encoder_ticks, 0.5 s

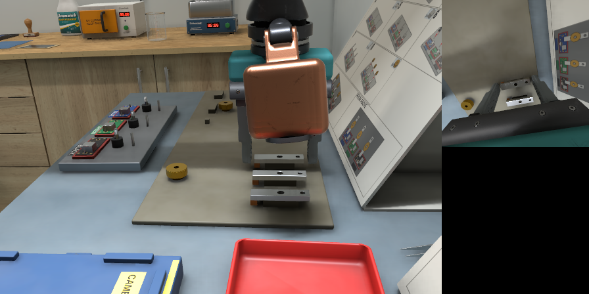R joints 12 26 75 0 79 93, 896 -175 27, 0 0 -100, 97 -26 0, 67. Camera 769 -625 230, 11 92 -38, 99 -14 -5
2183,2345,2898,2049,2947,3109,67

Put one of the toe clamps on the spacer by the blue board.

2183,2345,2896,2050,2949,3108,60
